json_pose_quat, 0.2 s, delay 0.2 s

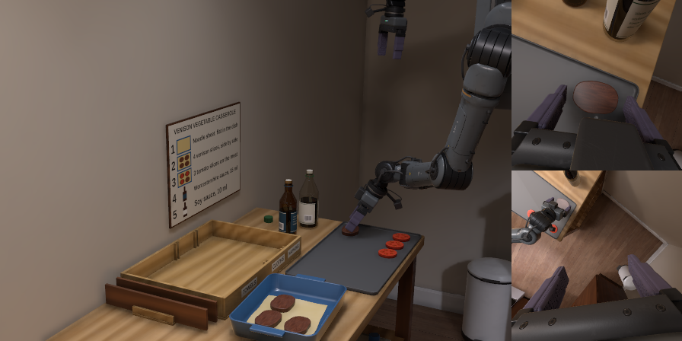R 446 -300 565, 6 2 -100, 71 -70 3, 94. L 464 -43 41, 50 10 -86, 19 -98 0, 92. Base. Camera -175 1927 790, 43 -86 -27, -89 -45 0
{"right": {"position": [0.446, -0.300, 0.565], "rotation": [0.001, 0.922, 0.386, 0.033], "gripper": 0.094}, "left": {"position": [0.464, -0.043, 0.041], "rotation": [0.025, -0.960, -0.091, -0.264], "gripper": 0.092}, "base": [0.000, 0.000, 0.000]}

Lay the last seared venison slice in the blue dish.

{"left": {"position": [0.473, -0.041, 0.023], "rotation": [0.023, -0.961, -0.087, -0.260]}}
